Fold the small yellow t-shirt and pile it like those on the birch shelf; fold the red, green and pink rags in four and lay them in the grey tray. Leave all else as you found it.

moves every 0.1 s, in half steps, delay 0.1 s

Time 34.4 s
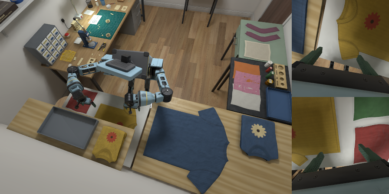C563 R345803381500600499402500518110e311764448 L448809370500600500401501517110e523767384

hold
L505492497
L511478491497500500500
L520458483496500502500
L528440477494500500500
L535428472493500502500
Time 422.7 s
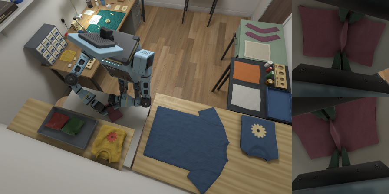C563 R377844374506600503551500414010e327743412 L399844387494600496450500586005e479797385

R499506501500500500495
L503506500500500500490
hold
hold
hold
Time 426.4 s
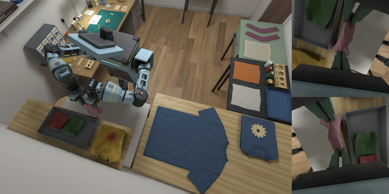C563 R367736354504595468468471410009e317684432 L391736347479595476524529593003e474714352

hold
hold
hold
hold
hold
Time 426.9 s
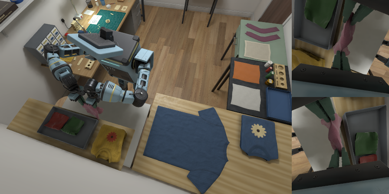C563 R367736354504595468468471410009e317684432 L391736347479595476524529593003e474714352

hold
hold
hold
R494500489 L495500488499500501500
R490502475497500500500 L490502475
R485504460496502502500e510508485 L485506460497500500500
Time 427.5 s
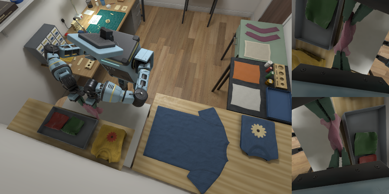C563 R366736353504595468468471410009e317685432 L391736345478594476524529592003e473714352

R478506449496502502500e514510481 L480506447494500500500
R475510441493500502500e516514476 L478508440493498502500
R476516436493500502500 L476514436492498503500
R478516438492502503500 L479516436490500502500
R480520437490502505500 L479520436489500501500
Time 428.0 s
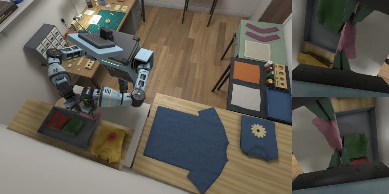C563 R360739336502593463468465412009e322690424 L385739329477593470523535591003e469716352

R480528437489502506500 L479526439487498502500
R479530439489502506500e522524472 L480530437487498502500
R479528439490502505500e525524474 L480528437489498504500
R480524437489502504500 L480524437489498504500
R479524439489502504500 L481522440489500504500
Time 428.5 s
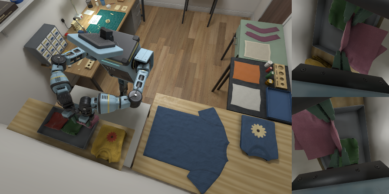C563 R356746321498589455468457416009e327696418 L380746314477589462521543588003e465719352

R481530443492500503500 L481528443490500502500
R484530451492500503500 L484528449490498502500
R488528460493502502500 L488528460492498503500
R491522474494502500500 L491524474e493506502
R496516483496500502500 L495516482496500502500
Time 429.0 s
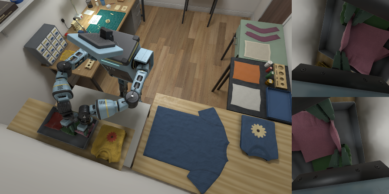C563 R352753308495586449469450419009e334706411 L376753300475586455519550584003e459723353

R497506492
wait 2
L500500500
hold
R498500496497500500500 L498500496499500501500
R498500493 L498500493496500502500
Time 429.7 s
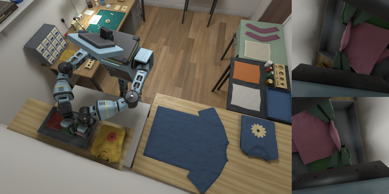C563 R351755306495585447469449420009e335708410 L375755299475585454519551584003e459723353

R498502493496502502500 L497500492494500500500
R498500493496502502517 L498500493496500502523
R497496495 L498496496
R500494497 L500492497
R501496499
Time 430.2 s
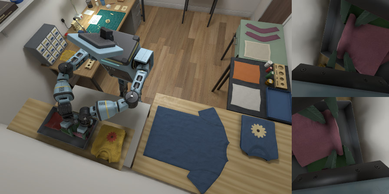C563 R350754304494583445469446422026e336708409 L375754297474583451518554582026e459723353

hold
R500500500
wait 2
R497496492494500500500 L497496492494498500500
R495490482489500504500 L495490482490498502500
R493482481488502505500 L493482481486498504500
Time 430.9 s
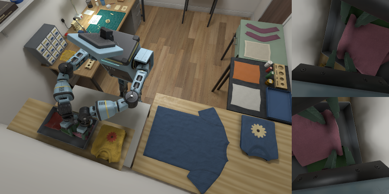C563 R350753304494582444469445423026e336708409 L375753296474582450518555581026e459723353

R495474485486502504500e500480506 L495474485486498504500
R500462497489502504500 L498462496490500505500
R502452510 L503454508495500503500
R505454518503500500500 L508454518500500500500
R507462522508498497500 L513460522507500498500
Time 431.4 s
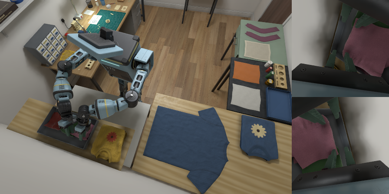C563 R350744302490577437470437429026e335702412 L374744294472576442515564576026e460719354

R508468531511498494500 L520466526511500496500
R508470539514498493500 L529466534513502498500
R510474543515498495500 L537468540513502498500
R513478546515498495500 L544472544513502498500e541480496
R511484545514498493500 L545476545514502496500
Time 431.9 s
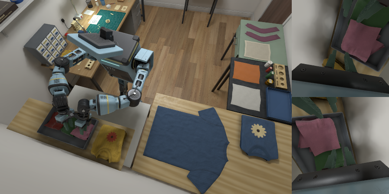C563 R352736311494583445468446422026e333697414 L380735302473582449517556581026e465715353

R511488542514498493500 L547480544514502496500
R509498538517498493500 L548484545514502496500
R511500533519496493500e502492504 L552484543513502498500
R512500532519496493500 L558484543514502499500
R512498532518496495500 L564486546515502498500
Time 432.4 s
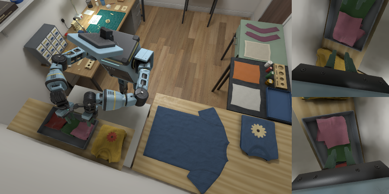C563 R354734322501590457467460414026e330694417 L393730315474588459520546586026e476712352

R511498533518498495500 L567488548514502496500
R510500531518498495500 L568490547513502498500e560496505
R509502526518498495500 L566494543513502498500
R508502521517498496500 L562496539513502498500
R505500515511498496500 L547498528510502498500
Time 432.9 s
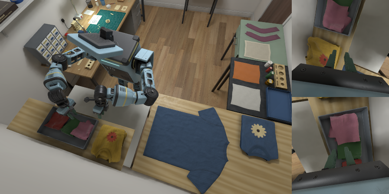C563 R357734331506597475468478408026e332694417 L412727328475592472522534591026e495713354

R504500511507498498500 L531500519507500498500
L515500510
hold
hold
hold
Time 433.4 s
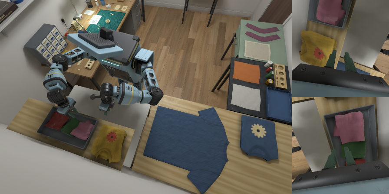C563 R358734332508597479469482407026e332694416 L418726332475594475523530592026e498713354

hold
R512508495504500498495
R525516490507500498483
R540532485510498498500
R546542484513498498492
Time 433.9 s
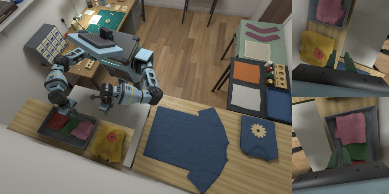C563 R362736331509598482469486406008e338697412 L418726332475594475523530592026e498713354

R544552486514498499500 L500500500
R538558491513498498500
R528560495511498496500
R518558497508500497500e526530486
R510546498506500500500e515520492
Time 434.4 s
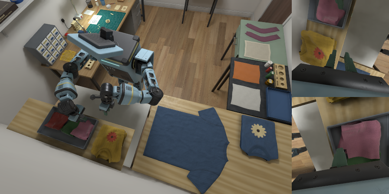C563 R372751328511599494470498405000e350708406 L418726332475594475523530593026e498713354

R506530500e505512494
R503518500501500499500
hold
R500500500500500500500
hold
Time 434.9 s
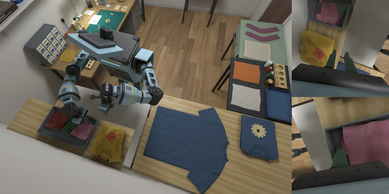C563 R373757328512599496470500405000e350710405 L418726332475594475523530592026e498713354

R500500500
R500508500
R500516500
R500518500
R500516500
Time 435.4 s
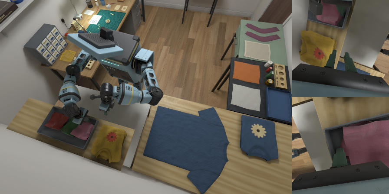C563 R373759328512599496470500405000e350711405 L418726332475594475523530593026e498713354

R499510501
hold
hold
hold
R497504500
R492504501
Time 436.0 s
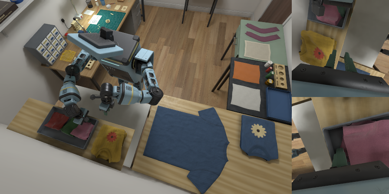C563 R373760328512599496470500404000e349711405 L418726332475594475523530593026e498713354

R486502501
R483502501
R483502501
R485502502
R487502502
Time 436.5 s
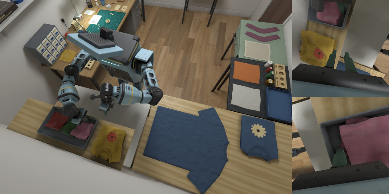C563 R370760328512599496470500405000e347711405 L418726332475594475523530593026e498713354

R490502502
hold
R497502500
hold
hold
R500502500498500493500 L488504495501500501497
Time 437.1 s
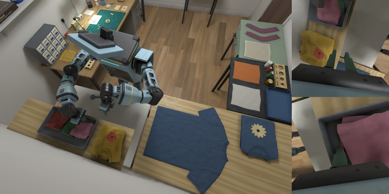C563 R368760329512599496470500404000e345711406 L418726332475594475523530592026e498713354

R500502500495500485500 L474508490503500500490
R499500499493500481500 L458514484506502500500
R497500500494500479500 L445516481507502501493
R499500499494500479500 L439522475509502502500
R499500499495500482500 L436524476509502502492
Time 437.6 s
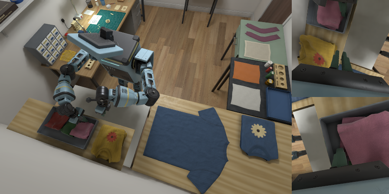C563 R367759329524597492471500404000e338712408 L410729329475595479524527593009e491714353

R500500500495500482500 L438528477509502502500
R500500500495500482500 L438530477509502502500
R500500500496500489500 L437532474509502502500
L434534472509502502500
R500502500 L436538473509502502500
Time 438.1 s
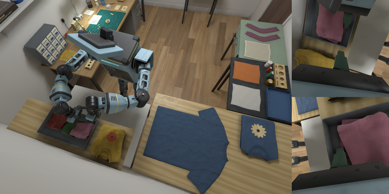C563 R367759329538592488471500404000e330714410 L393736322473596489525519595000e474716352

L439542475509502502500
L449544482509502502500
L460550488507502501500e460514510
L473552495504500501500
L482550500
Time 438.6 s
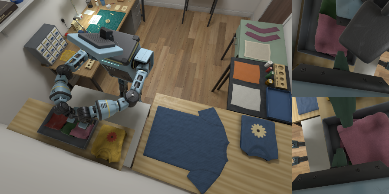C563 R367759329539592488471500404000e330714410 L378750316471596498527510596000e457721354

L490544502
L496530502
L499514501
L500504500
hold
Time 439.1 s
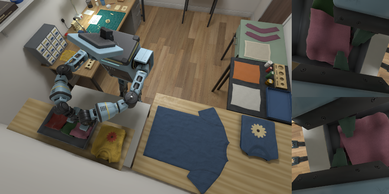C563 R367759329539592488471500404000e330715410 L376758317471596498527510596000e457725354

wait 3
L500502500
L501504499
R497502500
R494502500 L501502499
R490502502e493494505 L503500500
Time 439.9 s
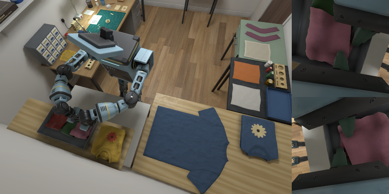C563 R367759329539592488471500404000e330715410 L376758316471596498527510596000e457725354

R487502502e493494505 L503500500
R483502504 L503500500
R480502504
R482502503 L501500499
R487502502 L501500499
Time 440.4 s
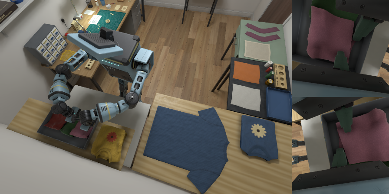C563 R363759330539591488471500404000e327714412 L377758316471596498527510596000e458726353

R490502502
hold
hold
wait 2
R497500500 L500498500
R497498500 L500496500
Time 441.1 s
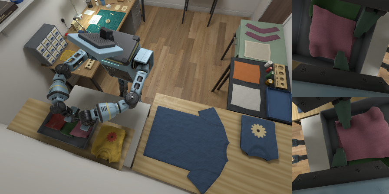C563 R362759330539591488471500404000e327714412 L377758316471596498527510596000e458726353

R497492500 L500490500
R499484501 L500484500
R497478503 L500478503
R496474504 L500476503
R492470503497502503500 L504472501497500500500
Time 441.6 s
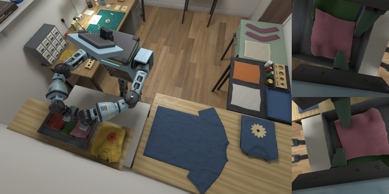C563 R361756330538592488471500404000e326713412 L377755316471596498527510596000e458724354

R487466502495504509500 L509466502493498499500
R483460504494504513500 L516458503493498499500
R480454504494504513500e497460516 L522456506493498499500
R476456506494504513500 L527458508493498499500
R476460506492502515500 L532460509491498498500e535474496
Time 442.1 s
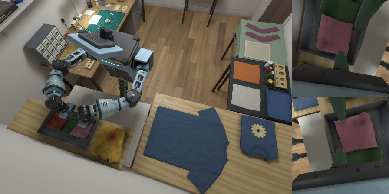C563 R357745331529594482468492406000e324703416 L381744318471595492525516595000e462718353

R476466506492502512500 L535464512491498498500
R473466506492504512500 L541464514491498498500
R471470506492504512500 L549468517493498499500
R471470506491502513500 L556466518493500499500
R471472506491502510500 L564468522491500498500
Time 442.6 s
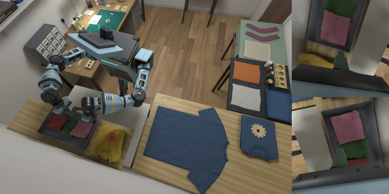C563 R350737333519595475467482407000e322698420 L391735321473595484524522595000e472714352

R471474506491504510500 L567472524491498498500
R469478508491504510500 L565476523493498499500
R473482506494502510500e491480519 L562478520494500498500
R480486504496502507500 L548484515496500499500
R487492502497500503500 L530492511
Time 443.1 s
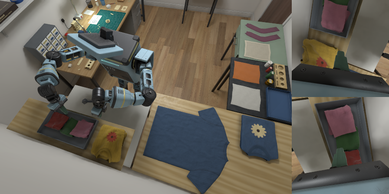C563 R342730335508594467467471410000e318692426 L409727328475594476523530592000e490712353

R492498501499500501500 L514498505
hold
hold
hold
R501500496499500501500 L487502494497498500500
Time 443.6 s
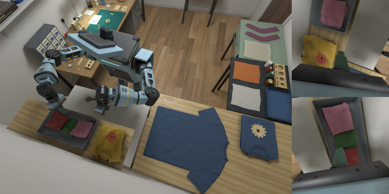C563 R340729335507594466467470411000e317692427 L412726329475594476523530592000e492713353

R499500489496500502500 L469504486494498500500
R496504480492502503500 L449508479492500501500
R496508475490502505500 L435512474490500499500
R497510473490502505500 L429516472489498501500e445494499
R497512470489502506500 L429518469487498502500
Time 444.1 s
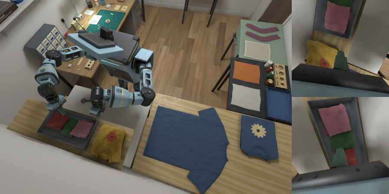C563 R340730331504592461467465413000e318693426 L402728325475592471522535591000e484712352

R495514469489502506500 L430518468486498504500
R494516468489502506500 L431520469486498504500
R494518468488502505500 L436522470487498502500
R494518468488502505500 L439524470487498502500
R494520468489502506500e509508490 L441524470487498502500
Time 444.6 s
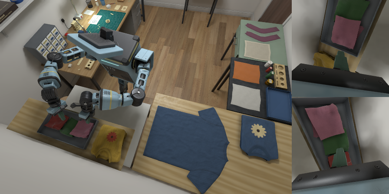C563 R339734322498587451468453418000e320696422 L382734315474587459520546586000e465713353

R495524466489502506500e512508487 L444526469487498502500
R495528463489502506500 L444528469487498502500
R492534464489502506500 L446532471486500501500
R491536465489502506500 L450534472485500502500
R494538468489500506500 L459534474486498504500
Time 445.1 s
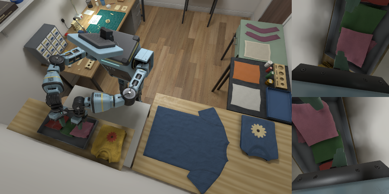C563 R337741313493582443469443424000e323701418 L367742307474582448518557580000e452717356

R496536475490500505500 L473536479490498502500
R496534480493502505500 L485534481492500501500
R496534486 L492534485e496512502
R496536489 L495534490
R497532492 L498530493
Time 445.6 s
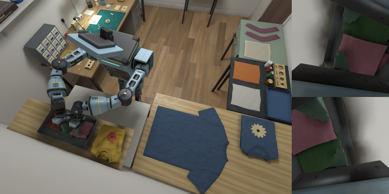C563 R336751307489578438471438427000e324706415 L362751301474577442517563576000e448721357

R497528495 L498528496
R500518497 L500518497
R500514500 L501512499
L500506500
hold
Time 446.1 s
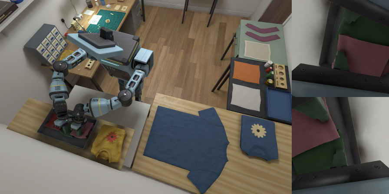C563 R335757306489578438471438427000e324709415 L361756300474577442517563576000e448724357

hold
hold
R500492500 L500492500
R500484500e503486503 L500484500
R503470503 L502472504
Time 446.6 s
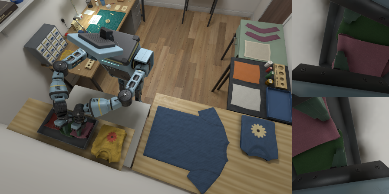C563 R335755306489578438471438427000e324708415 L361755300473577442517563576000e448723357

R503462508500500500510 L505464507500500500510
R501450517503498497509 L511452512506500500509
R497446527508498494514 L521448521511500499512
R498444541512498492500 L536444529514502499500
R500444551512498492521 L549444535514502499513e546466490
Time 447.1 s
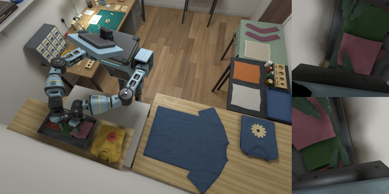C563 R335744310492580441470441425008e323703417 L364744304473580447517558579016e450718357

R504450556511498494500 L556450539513502501500
R504460559510498495537e475464537 L558458540511500499515
R505470563510500495500e473466540 L562468539510500498500
R508470566508500497540e472468544 L566468540508502497517
R510476570507498498528e469472547 L572474545508502497500
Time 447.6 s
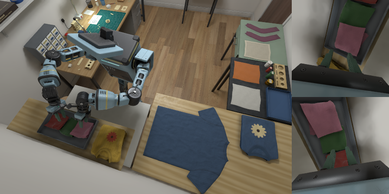C563 R337732328497586449468451419046e314692429 L382731316473586456519550585058e467711353

R513476573507498498529 L575474548508500497517
R513484576508500497500 L577482549508500497500
R512486574507500498512 L575484548507500498512
R510492573507498498500e475482550 L571492549505500497500
R510498573505498497508 L567498551505502497508
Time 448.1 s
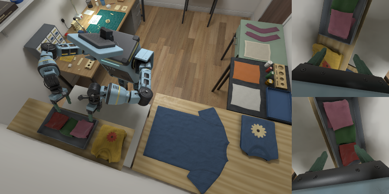C563 R339728347498588453468455417085e308687440 L400726328474588460520545587086e482711353

R510500573 L566500553e561500506
R510500573503500500508 L566502553504500498508e561500509
R512500572503500500500 L566502555504500498500e556498512
R512502572504500498506 L562500557504500498506
R508506566 L557502553
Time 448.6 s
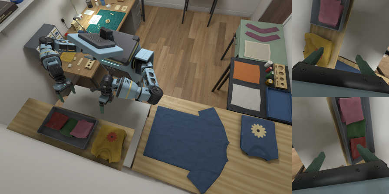C563 R342728366500590455468458415107e301685454 L417726343475590463521542588107e498711355

R508504558 L547500547e543494514
R505502542503500500500 L535500536503500500500e533490513
R505502528 L524500524e523494510
R502504513 L512504511
R500500503 L503500503501500499500
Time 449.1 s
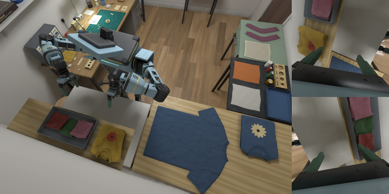C563 R344729379500590457467460415108e297685463 L428726353475590464521541589108e509710358

hold
L499500499
hold
hold
hold
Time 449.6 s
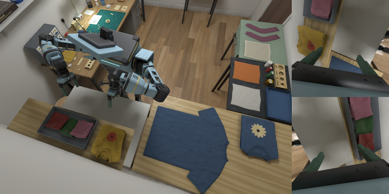C563 R344729379500590457467460415108e297685463 L427726353476590465522540589108e509710358

R500500500
hold
hold
hold
hold
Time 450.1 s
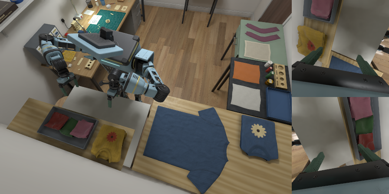C563 R344729379500590457467460414108e297685463 L427726353476590465522540589108e509710358

done
